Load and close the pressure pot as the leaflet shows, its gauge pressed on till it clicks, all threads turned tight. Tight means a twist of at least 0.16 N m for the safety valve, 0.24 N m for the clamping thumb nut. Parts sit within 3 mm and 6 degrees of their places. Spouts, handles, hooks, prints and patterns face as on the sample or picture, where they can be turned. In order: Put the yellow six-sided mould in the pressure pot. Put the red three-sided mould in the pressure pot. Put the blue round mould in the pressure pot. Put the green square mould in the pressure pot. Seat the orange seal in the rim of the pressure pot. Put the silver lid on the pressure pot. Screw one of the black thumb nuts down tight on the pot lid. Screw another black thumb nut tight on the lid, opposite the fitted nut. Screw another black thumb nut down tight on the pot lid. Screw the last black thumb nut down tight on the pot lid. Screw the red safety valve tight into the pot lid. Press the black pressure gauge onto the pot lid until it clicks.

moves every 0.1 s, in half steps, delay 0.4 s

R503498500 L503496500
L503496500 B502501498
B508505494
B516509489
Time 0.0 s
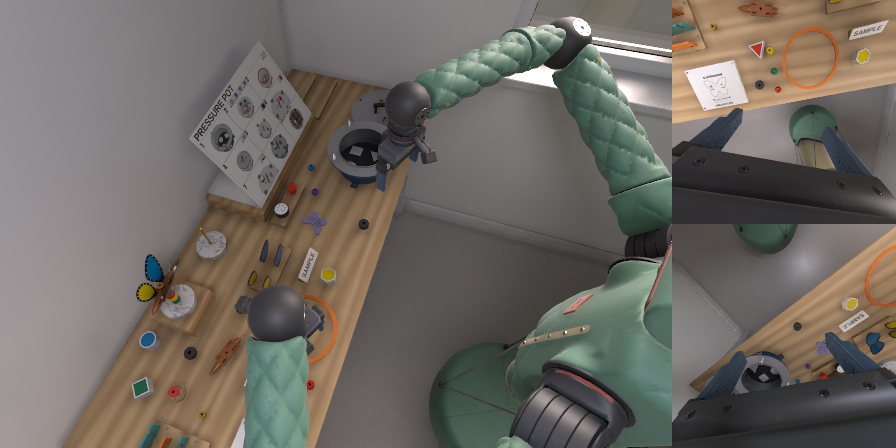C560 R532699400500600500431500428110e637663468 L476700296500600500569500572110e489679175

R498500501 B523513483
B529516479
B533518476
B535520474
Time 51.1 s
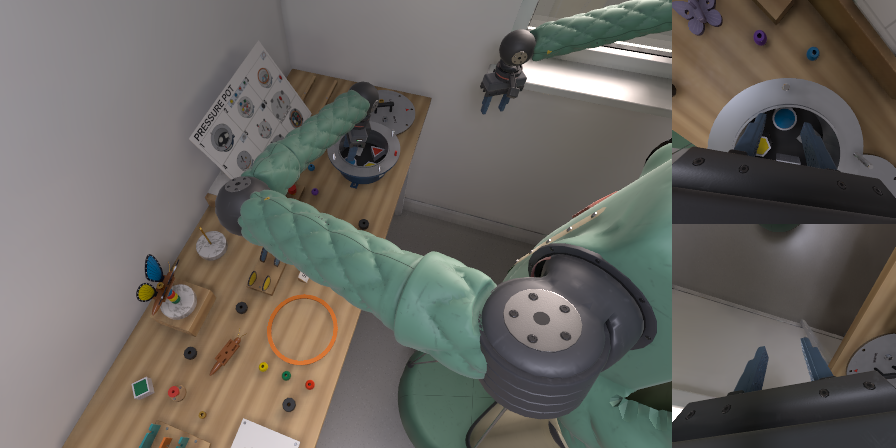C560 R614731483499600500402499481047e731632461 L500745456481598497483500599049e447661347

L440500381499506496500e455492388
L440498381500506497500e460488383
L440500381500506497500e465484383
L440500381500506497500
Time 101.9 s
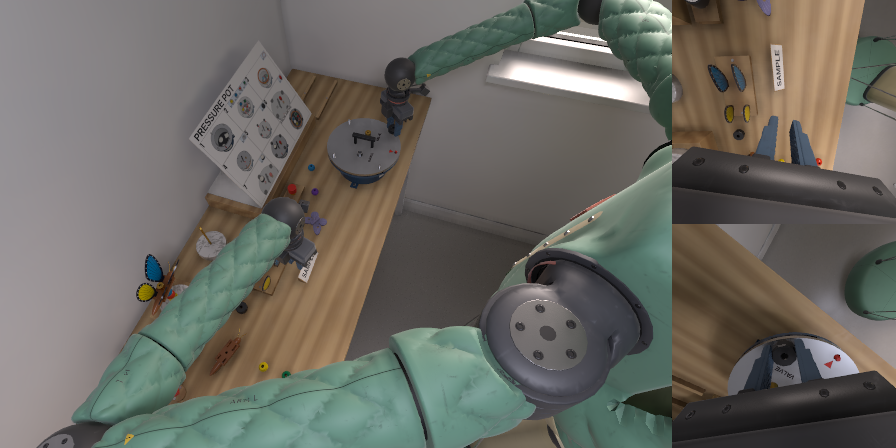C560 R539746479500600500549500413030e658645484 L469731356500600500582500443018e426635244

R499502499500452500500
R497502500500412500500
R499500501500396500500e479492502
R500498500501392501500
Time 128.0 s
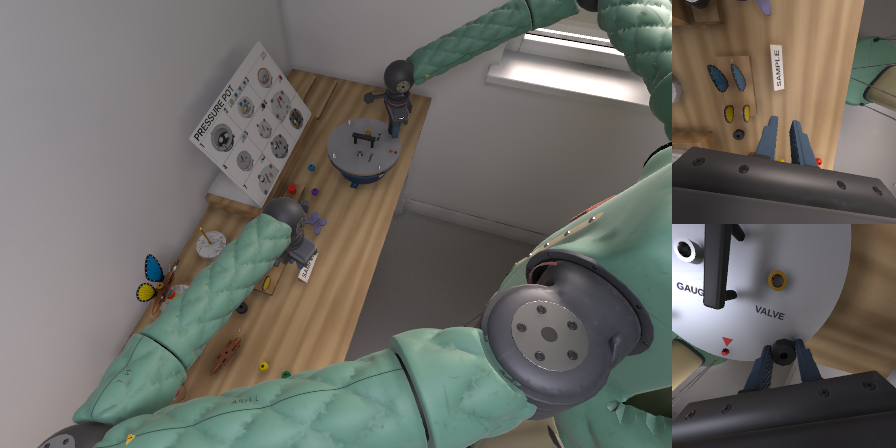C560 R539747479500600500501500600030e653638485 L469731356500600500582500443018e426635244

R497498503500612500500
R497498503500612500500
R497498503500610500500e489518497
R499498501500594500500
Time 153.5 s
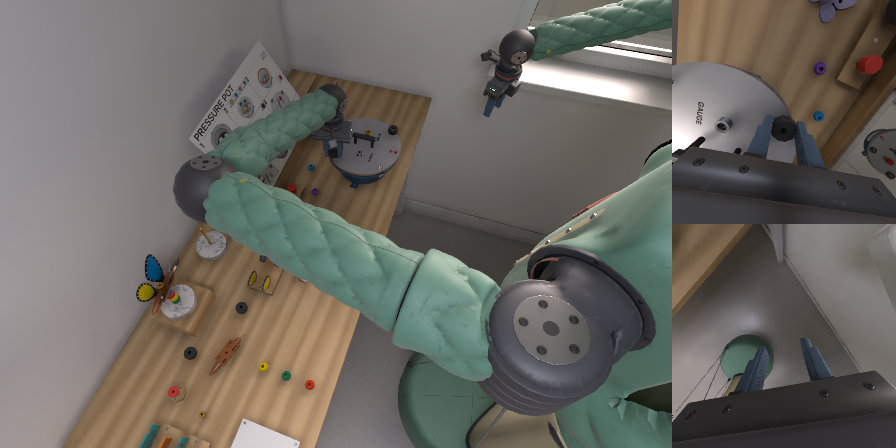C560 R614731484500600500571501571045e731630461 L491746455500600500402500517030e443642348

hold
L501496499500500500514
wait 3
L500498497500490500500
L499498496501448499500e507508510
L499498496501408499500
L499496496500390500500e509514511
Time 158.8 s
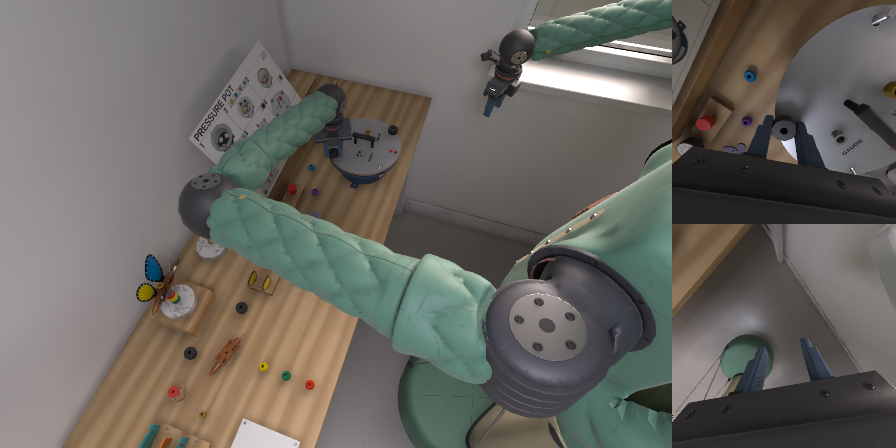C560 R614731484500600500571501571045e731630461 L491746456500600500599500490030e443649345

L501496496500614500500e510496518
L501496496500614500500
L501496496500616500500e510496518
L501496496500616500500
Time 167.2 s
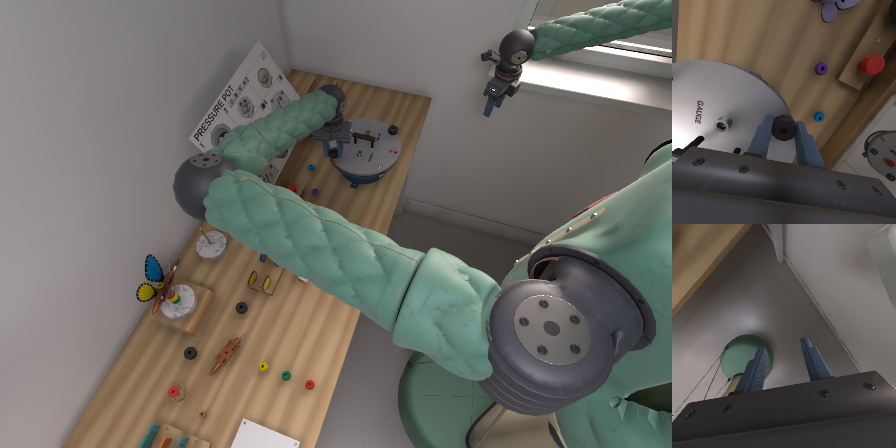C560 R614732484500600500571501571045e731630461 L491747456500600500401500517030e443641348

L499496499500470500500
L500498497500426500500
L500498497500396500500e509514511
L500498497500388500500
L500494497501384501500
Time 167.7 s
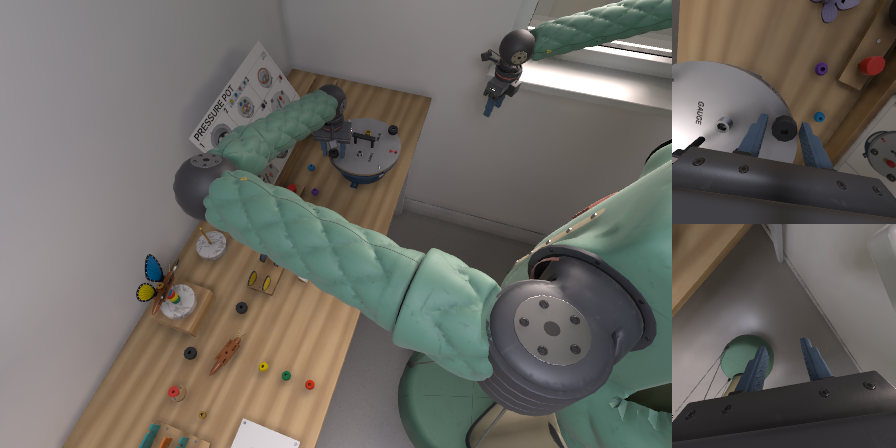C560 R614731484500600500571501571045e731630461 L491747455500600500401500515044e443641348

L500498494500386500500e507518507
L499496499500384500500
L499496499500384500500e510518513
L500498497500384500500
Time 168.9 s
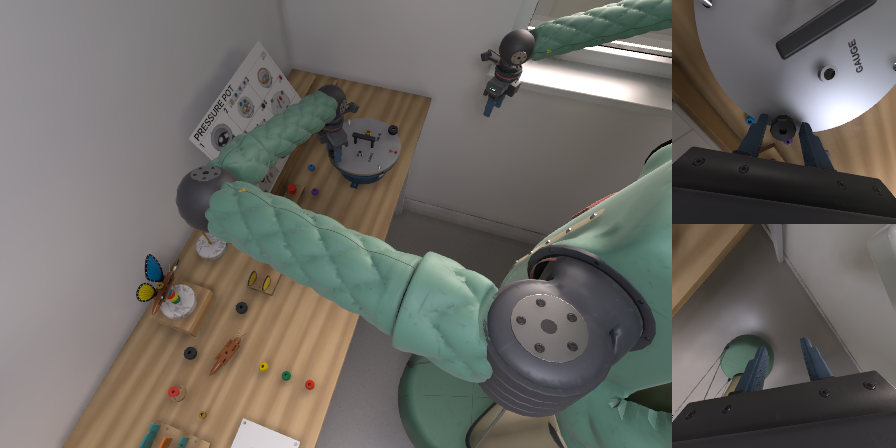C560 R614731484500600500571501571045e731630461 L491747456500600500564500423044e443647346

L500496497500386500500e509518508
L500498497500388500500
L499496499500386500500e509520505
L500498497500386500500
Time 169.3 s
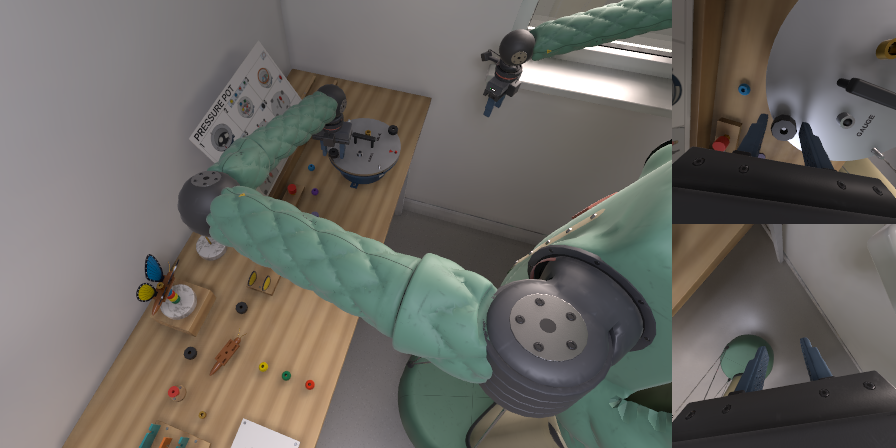C560 R614732484500600500571501571045e731630461 L491747456500600500600500498044e443650345

L500498497501384501500e509522505
L501498496501386501500
L500496497500386500500e509522505
L500498497501414499500
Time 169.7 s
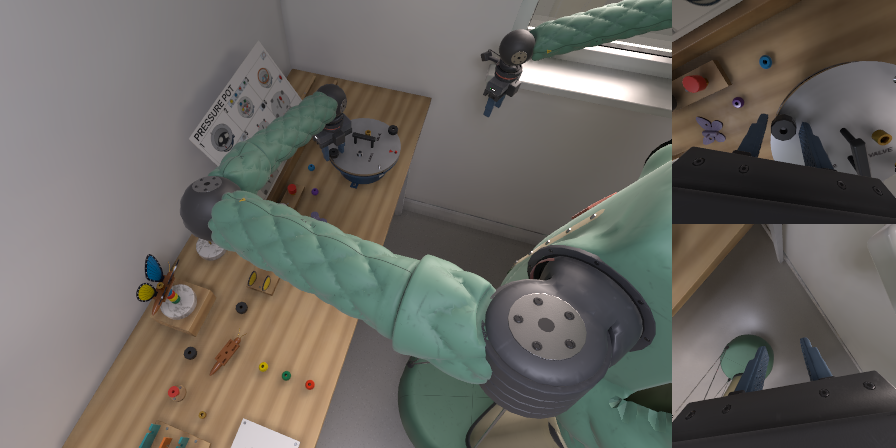C560 R614731484500600500571501571045e731630461 L491747456500600499569500572044e443653344

L500498497500460500500
L500498497500490500500
L501496499500500500460
L500496497500500500460
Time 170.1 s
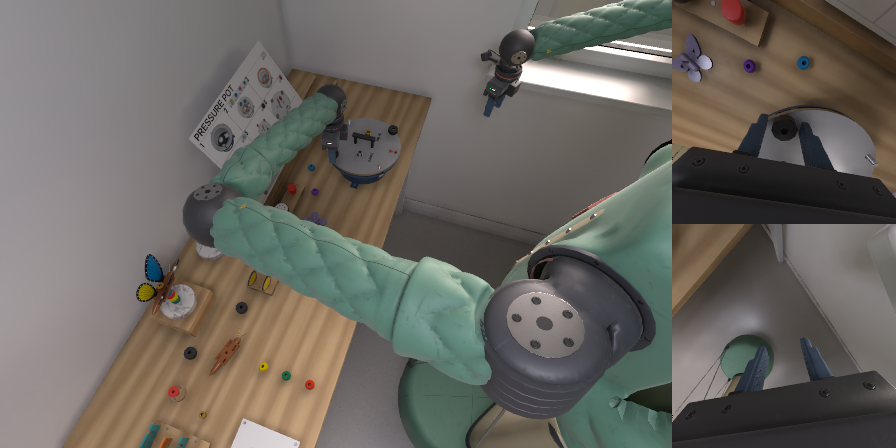C560 R614732484500600500571501571045e731630461 L491747456500600500494500600044e443656343

L500496497500500500460
L500496497501500501460
hold
L500496497500528500500
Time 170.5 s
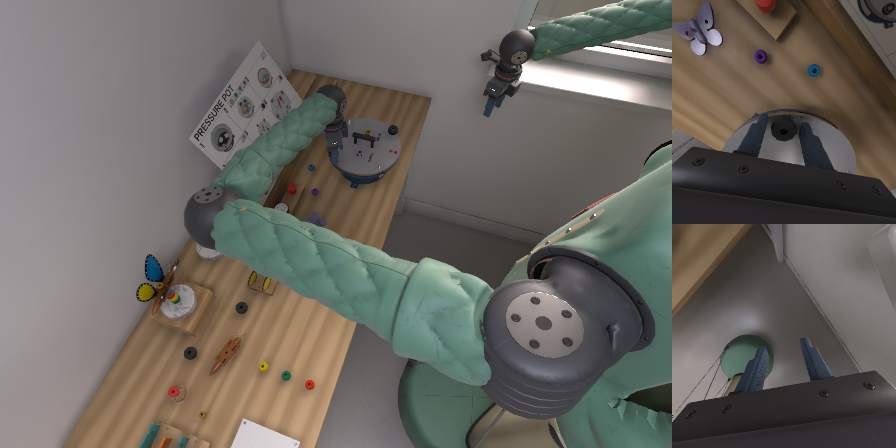C560 R614731484500600500571501571045e731630461 L491747456500600499485501599044e443657343

L500498497501572499500e507492515
L500498497501600499500
L500498497500610500500
L500498497500610500500e507490515
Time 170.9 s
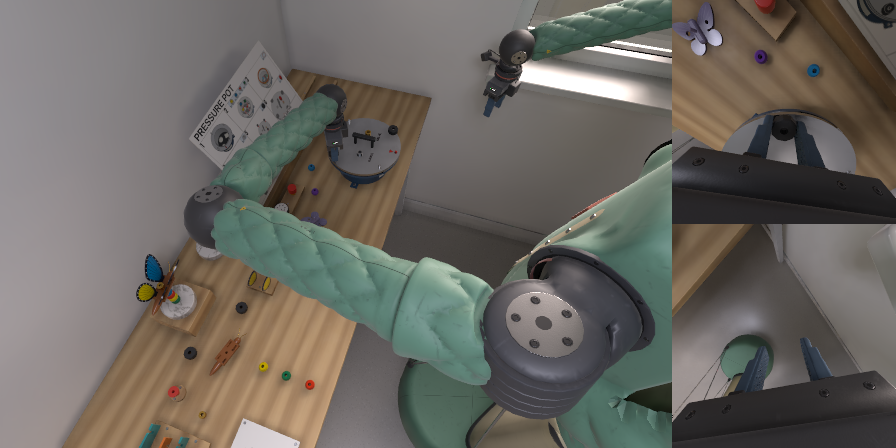C560 R614732484500600500571501571045e731630461 L491747456500600499487500599030e443656343

L500498497500610500500
L500498497500610500500e507488515
L500498497500608500500
L500498497500610500500
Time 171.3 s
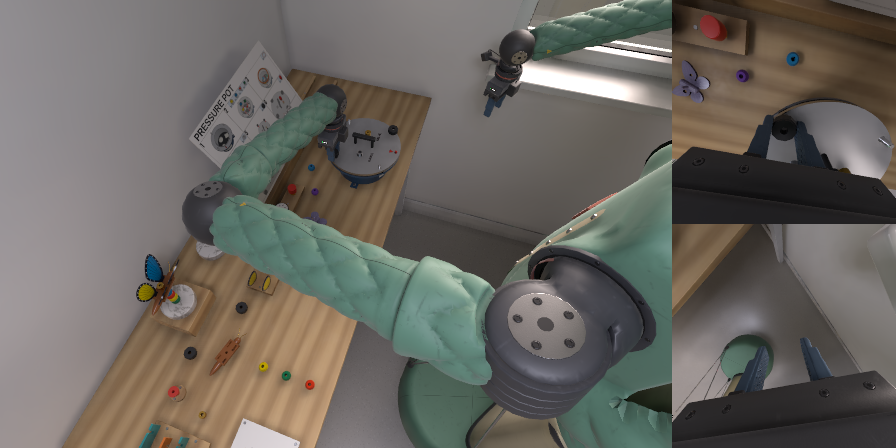C560 R614732484500600500571501571045e731630461 L491747456500600500554500584030e443653344

L500498497500610500500e510498518
L500498497500608500500
L500498497500608500500e509494517
L500498497500610500500
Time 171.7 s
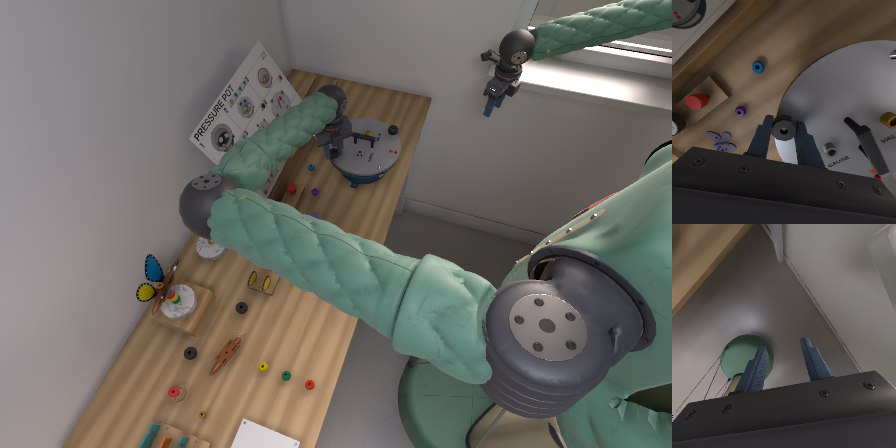C560 R614732484500600500571501571045e731630461 L491747456500600500598500519030e443650345

L500498497500610500500e510496518
L501498496500612500500
L501498496500612500500e510496518
L501498496500610500500
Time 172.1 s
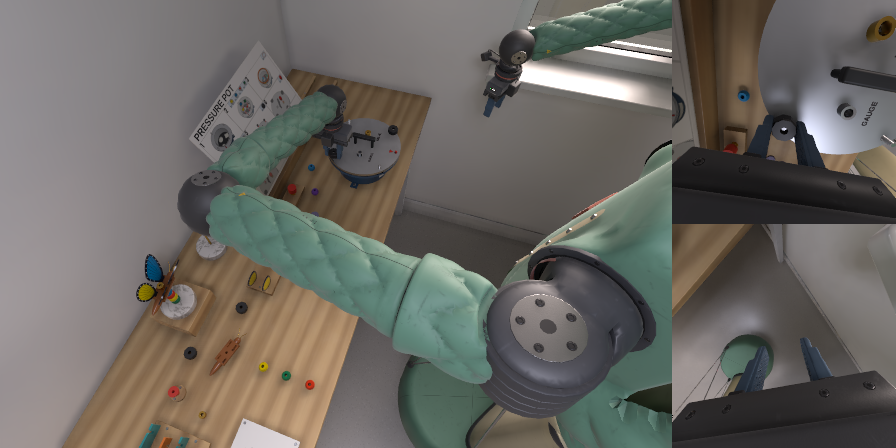C560 R614732484500600500571500571045e731630461 L491747456500600500583500444030e443647346

L501498496500608500500
L501498496500610500500e510502515
L501498496500608500500
L501498496500592500500e512498520
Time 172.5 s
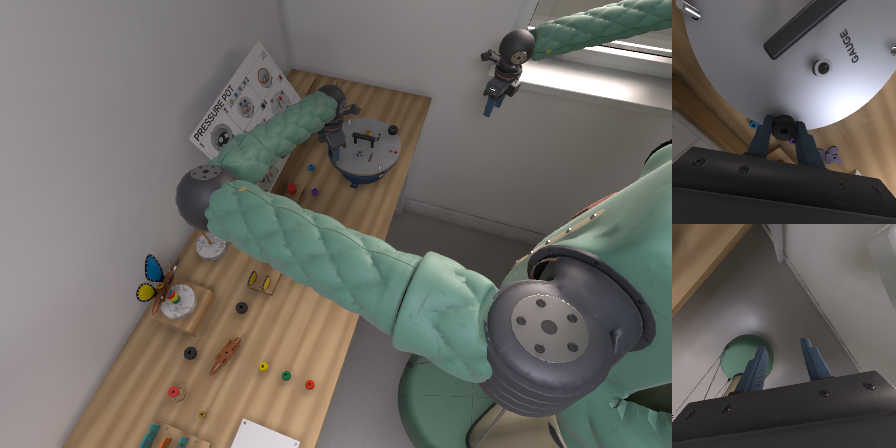C560 R614732484500600500571501571045e731630461 L491747456500600500517500402030e443645347

L501498496500568500500
L501498496500548500500
L501498496500544500500
L501498496500544500500
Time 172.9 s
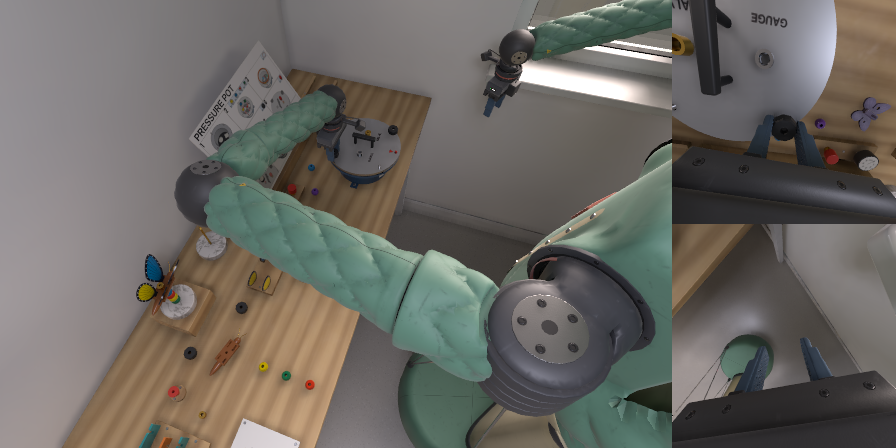C560 R614731484500600500571501571045e731630461 L491747456500600500443500418030e443643348

L501498496500544500500
L500498497500534500500
L500498497500520500500
hold
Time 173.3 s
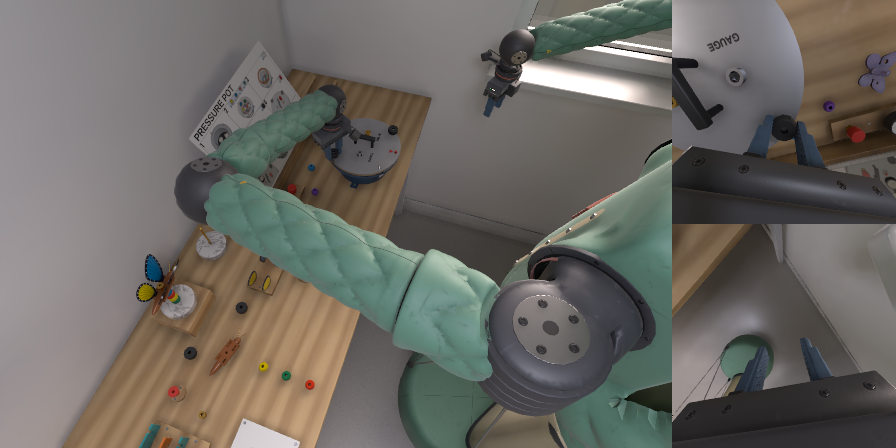C560 R614732484500600500571501571045e731630461 L491747456500600500418500442030e443643348

hold
L500498497500508500515
hold
hold
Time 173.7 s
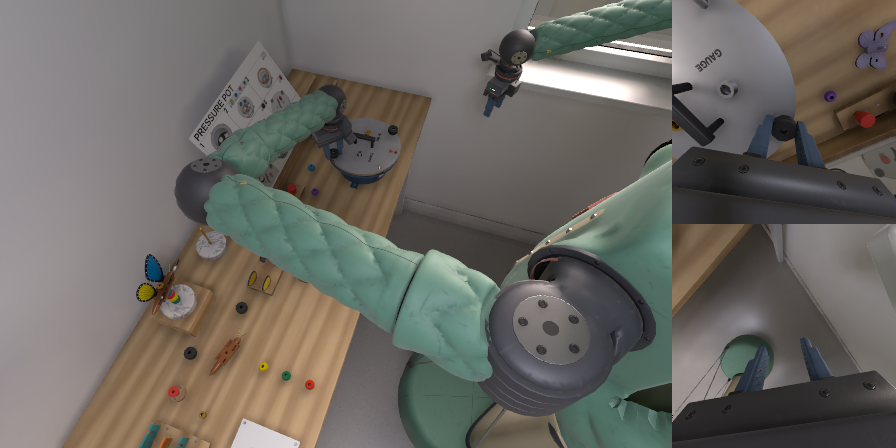C560 R614731484500600500571501571045e731630461 L491747456500600500410500456030e443643348

hold
hold
hold
L500476497500498500500e506488511
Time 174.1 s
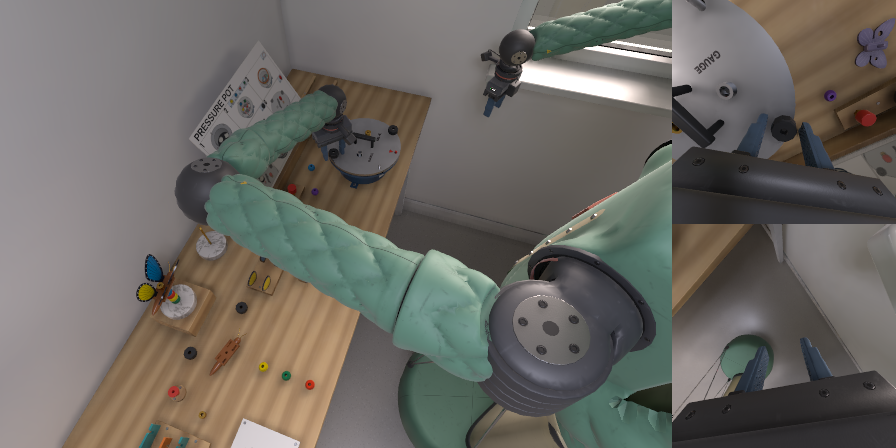C560 R614732484500600500571501571045e731630461 L491747456500600500409500458045e443643348

L496458490500494500500
L479450461501480501500
L459458424500464500503
L444468399501452499500e453486413
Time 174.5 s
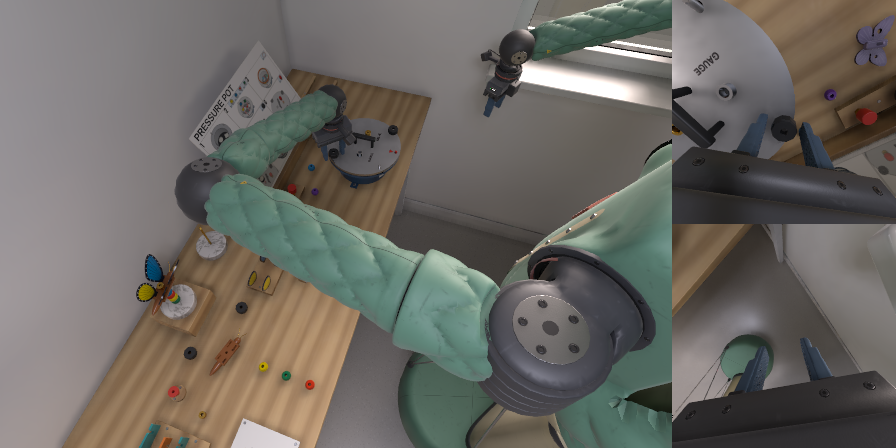C560 R614731484500600500571501571045e731630461 L491747455500600499409500459045e443642348

L437484387500448500500e454492403
L436494382500446500500e459498399
L437498384499444499500e464498399
L436500382499440499500e467500390
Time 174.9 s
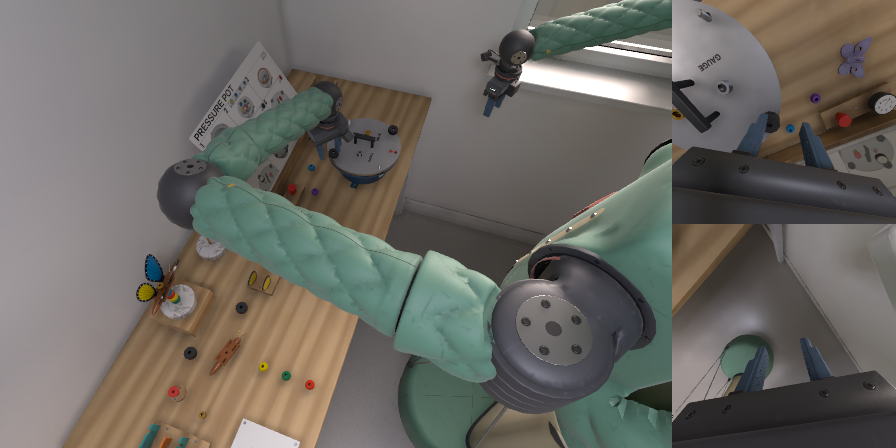C560 R614732484500600500571501571045e731630461 L485738446500600500418500443048e435636334

L437496387500438500500e474502392
L437498384500436500500e478502384
L436498382499432499500e484500384
L437498384499432499500e491504388
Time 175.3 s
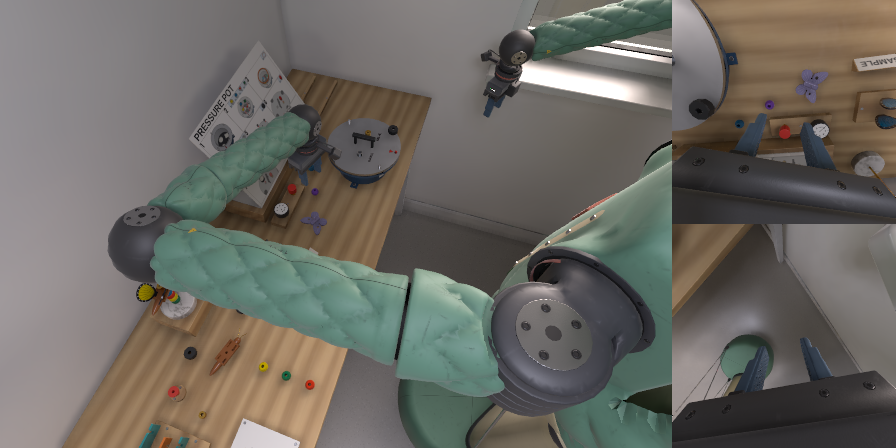C560 R614731483500600500571500571045e731630461 L472737421500600500448500415048e426634309

L437498384500430500500e496502385
L434498381500430500500
L434498381500430500500
L437500384497434500500
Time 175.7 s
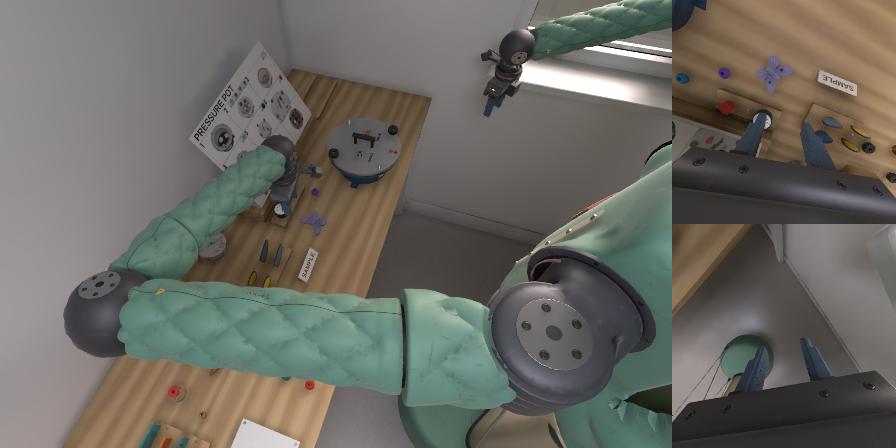C560 R614731483500600500571501571045e731630461 L458737397500600500493500400048e422633281

L436500382497434500500e518494392
L438506388500436500500
L438520388500436500500
L447548402500440500500
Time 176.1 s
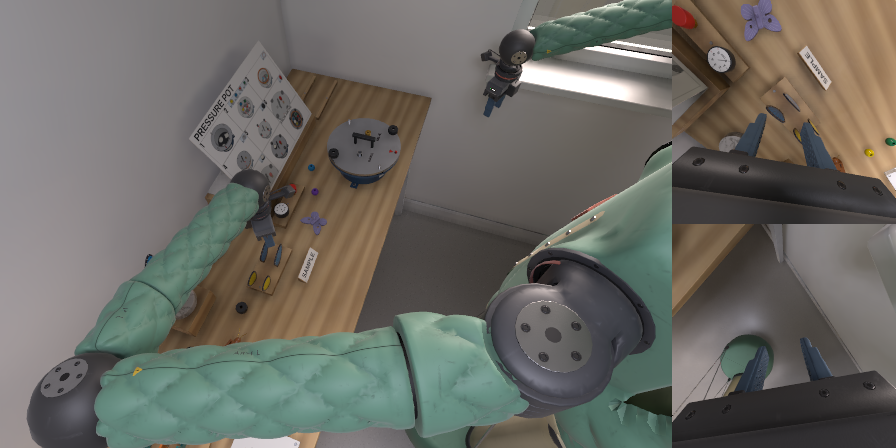C560 R614731483500600500571501571045e731630461 L444736372500600501544501410048e424634253

L457576420500444500500
L472588451500452500500
L485586475500462500500e492518526
L496562493499480501500e488512536
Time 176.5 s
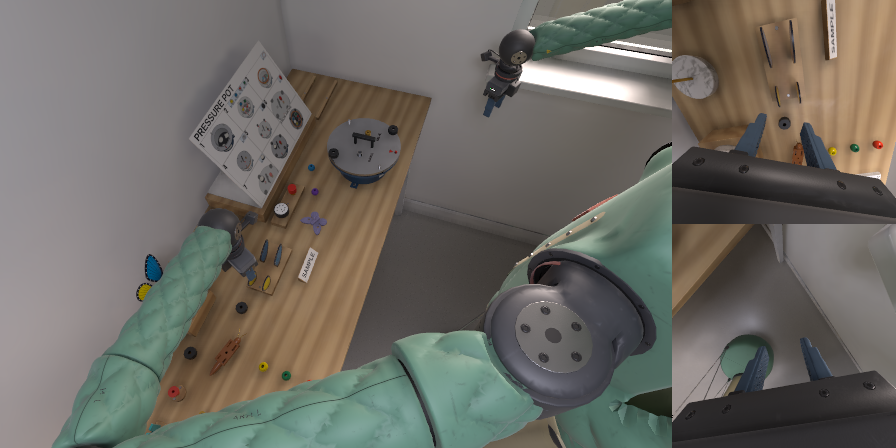C560 R614731483500600500571500571045e731630461 L431740349500600500580500440048e430634231

L500542497e491514530
L504524496
L504512499
hold
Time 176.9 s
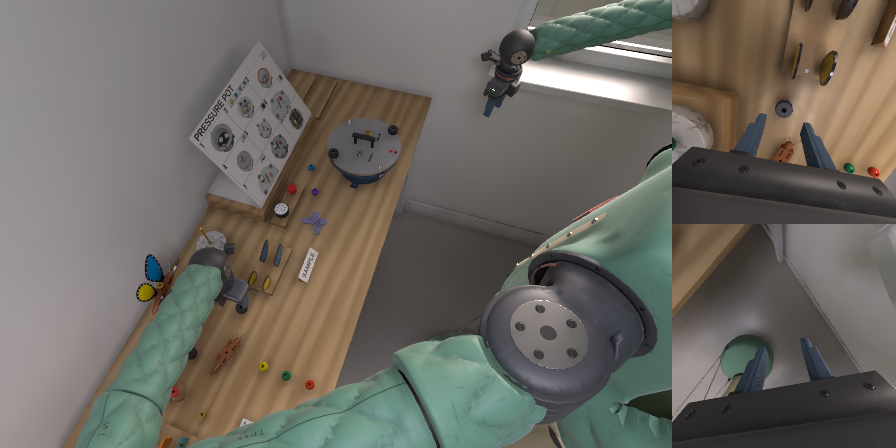C560 R614731483500600500571500571045e730630462 L426758340500600500595500468048e430637232

hold
hold
L501498499
hold
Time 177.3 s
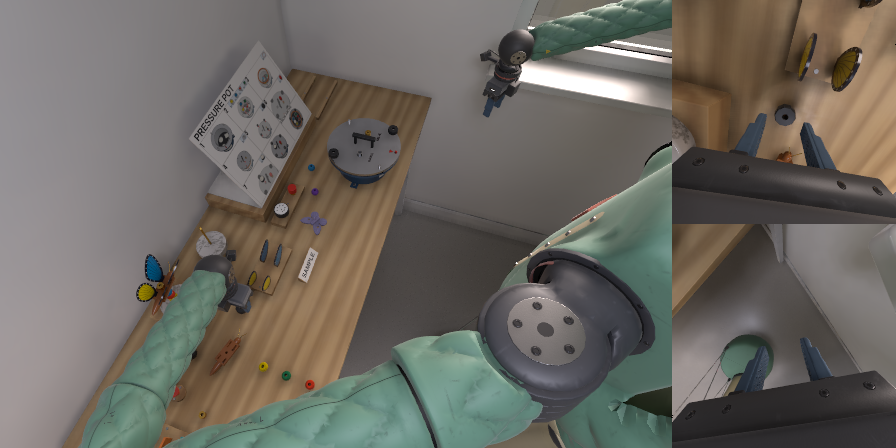C560 R614731483500600500571500571045e731630461 L426763339500600500595500469048e429639233

hold
L503498500
hold
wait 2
L503508500
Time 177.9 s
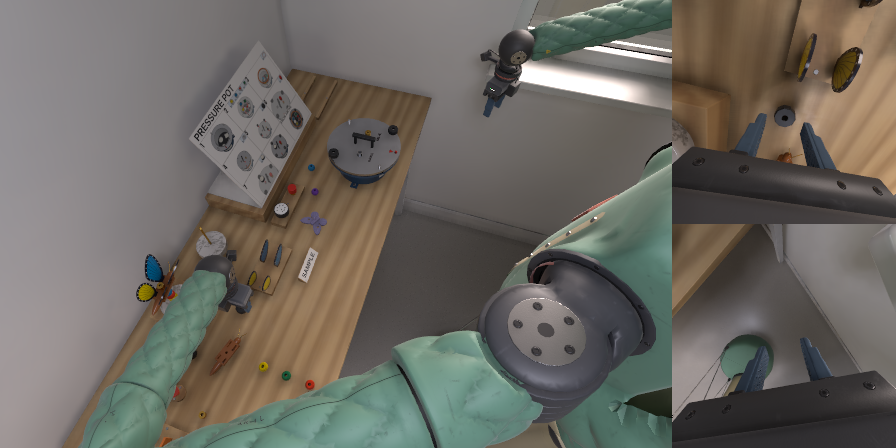C560 R614731483500600500571500571045e731630461 L426763339500600500595500469048e429639233

L504516501
L503522500
L501522499
L501520499
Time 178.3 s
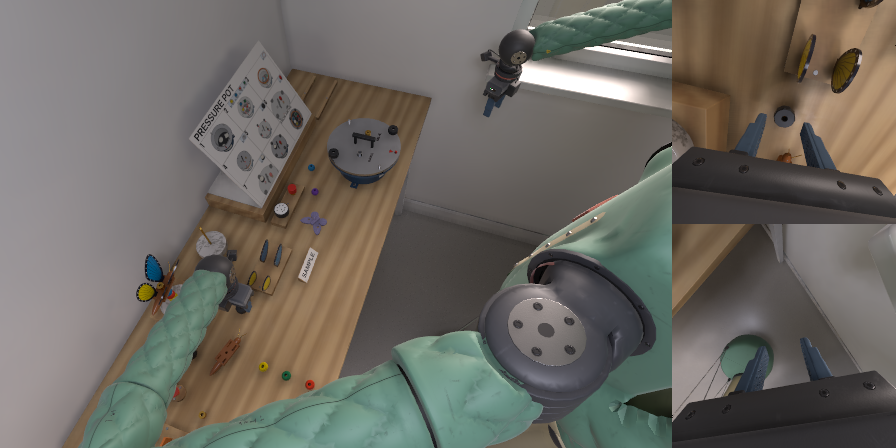C560 R614731483500600500571500571045e731630461 L426764340500600500595500469048e429639234

L503518500
hold
L501502499
hold
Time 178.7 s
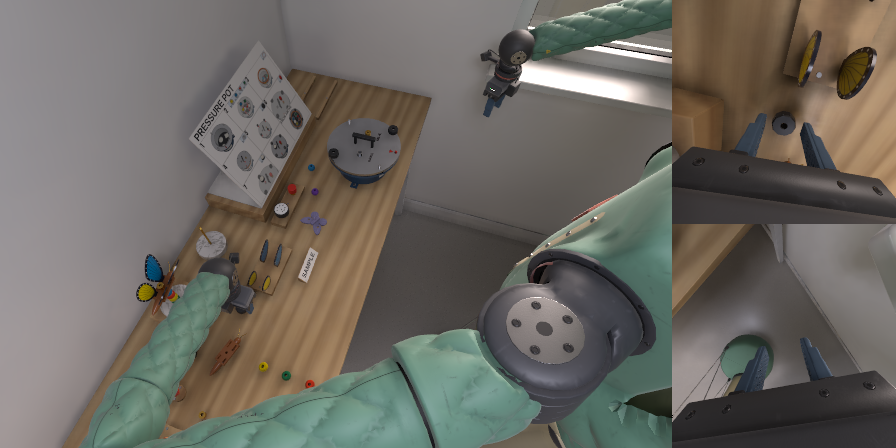C560 R614731483500600500571500571045e731630461 L426769340500600500595500469048e428641236

L501496499500498500460
L501496499500498500460
L501498499500500500460
L501498499
hold
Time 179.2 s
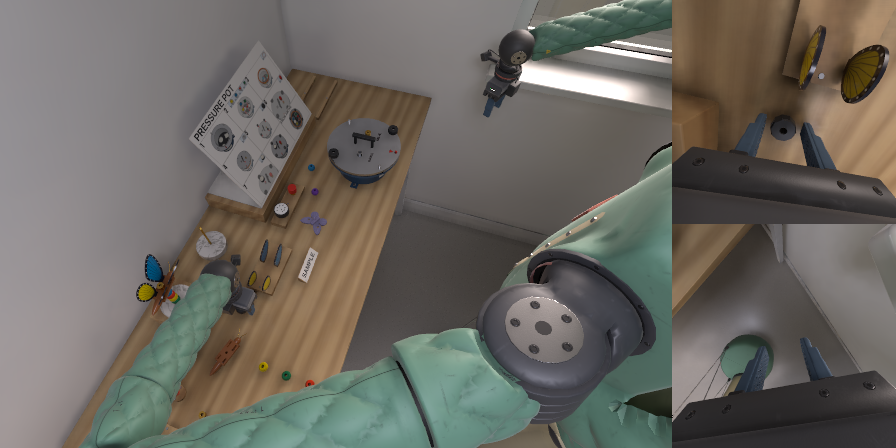C560 R614731483500600500571500571045e731630461 L427771340500600500595500469048e428642237

hold
L501478499
L501454499501498501500
L503420500501490501500
L507396504500478500500e505472477
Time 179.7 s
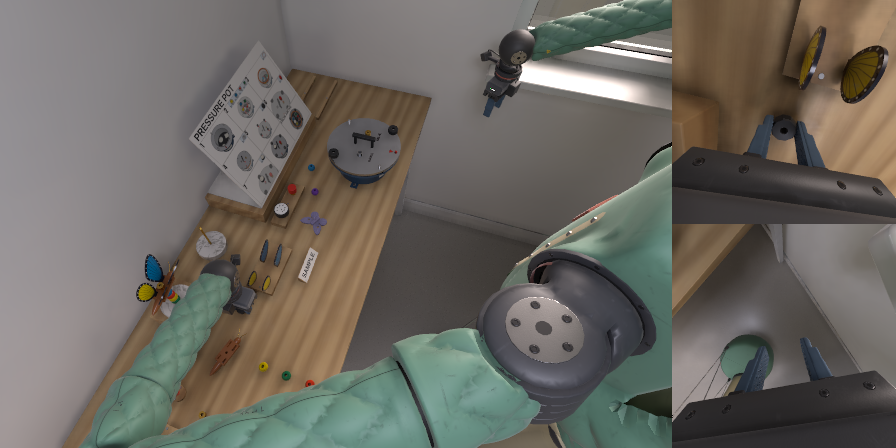C560 R614731483500600500571500571045e731630461 L427771340500600499595500470030e428642237

L520380519499466499500e501468487
L537384536499458499500e495472509
L559408560500454500500
L576436579500450500500
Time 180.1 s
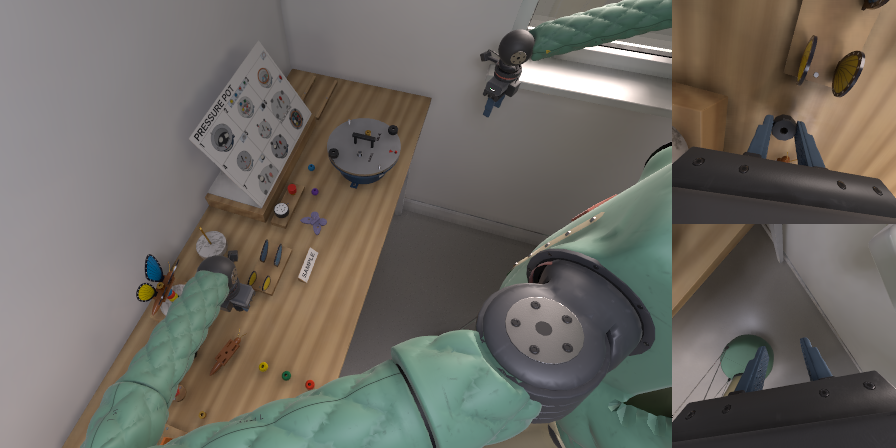C560 R614731483500600500571500571045e731630461 L427759340499600500597501475030e430638231

L588468590500448500500
L594488593501446499500e473514615
L594498590501448499500e475512621
L594496593501446499500
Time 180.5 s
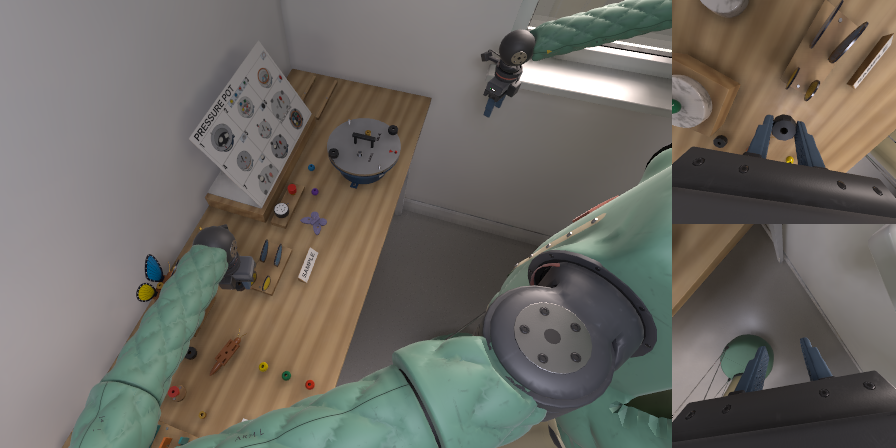C560 R614731483500600500571500571045e730630461 L436738350499600500600501505030e428634235

L594498593500444500500
L592498592500444500500
L592498592501444499500e500524630
L592498592503444500500e508524636
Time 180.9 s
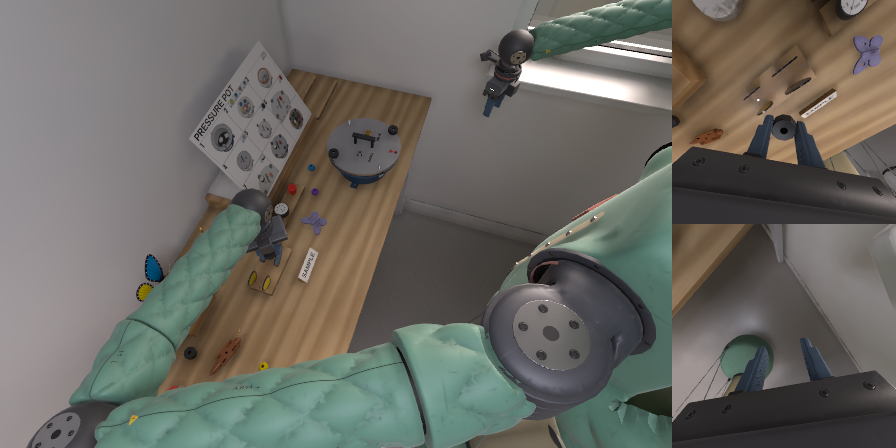C560 R614732484500600500571500571045e731630461 L455736370500600500590500543030e423637259

L591496590501446501500e514526633
L594498593500448500500e521532634
L592496592501450499500e528530630
L592498592501452499500e536534629
